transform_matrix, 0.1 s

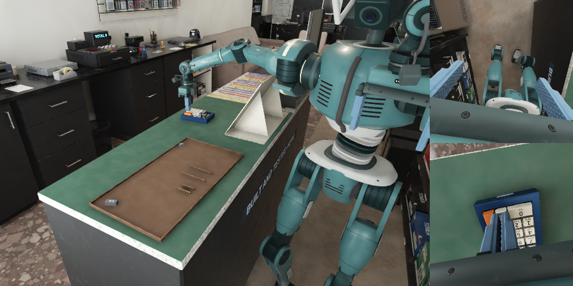R 23 -791 905, 0 0 -100, -93 -36 0, 3. L 320 148 1202, 0 0 -100, 0 -100 0, 110. Base. Camera 911 250 1440, -64 -61 -48, -70 72 2
right matrix: 0.364 -0.931 -0.003 0.023 -0.931 -0.364 -0.003 -0.791 0.002 0.004 -1.000 0.905; gripper: 0.003
left matrix: 1.000 -0.001 -0.001 0.320 -0.001 -1.000 0.000 0.148 -0.001 0.000 -1.000 1.202; gripper: 0.110
base: 0.000 0.000 0.000

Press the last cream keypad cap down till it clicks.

right matrix: 0.365 -0.931 -0.003 0.023 -0.931 -0.365 -0.003 -0.791 0.001 0.004 -1.000 0.903; gripper: 0.007
